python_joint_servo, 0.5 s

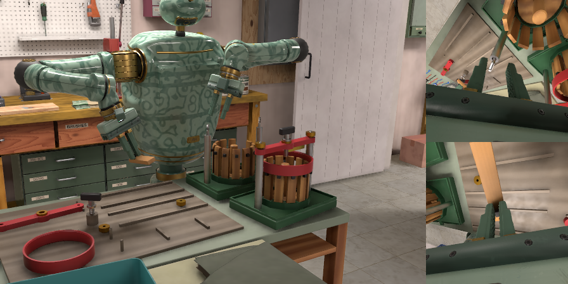R joints 105 97 -101 123 -103 79 2, 379 -387 184, 23 33 -92, 2 -94 -33, 9. L joints 108 17 -90 114 119 -78 58, 365 -62 259, 0 -38 -92, 88 44 -18, 32. Torso joints 319. Base. Camera 1511 -1031 570, -74 62 -26, 64 77 1
right.servo_j([1.835, 1.691, -1.770, 2.140, -1.795, 1.376, 0.028])
right.gripper.move(0.009)
left.servo_j([1.881, 0.304, -1.570, 1.996, 2.081, -1.369, 1.010])
left.gripper.move(0.032)
torso.move(0.319)
base.move(0.000, 0.000, 0.000)

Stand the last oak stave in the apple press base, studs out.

right.servo_j([1.860, 1.456, -1.675, 1.964, -1.479, 1.539, 0.947])
right.gripper.move(0.000)
left.servo_j([1.854, 0.125, -1.569, 1.747, 1.916, -1.056, 1.601])
